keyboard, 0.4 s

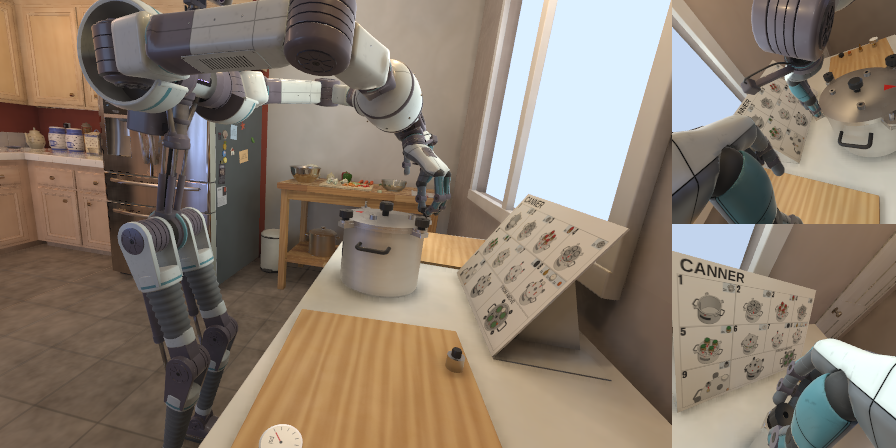R 263 143 868, -1 100 0, 38 0 -93, 27, tips 23 33 153, 35 79 154, 9 81 155. L 275 63 1116, -1 100 0, -45 0 89, 37, tips 21 -19 154, 21 -97 155, 9 -55 93. Base. Camera 1213, 2 24 97, 100 -8 0

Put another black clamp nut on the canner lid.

R> f1 i2 q37 j2 z8 thumb 0 -6 0 index 0 5 0 middle 0 4 0 L> x1
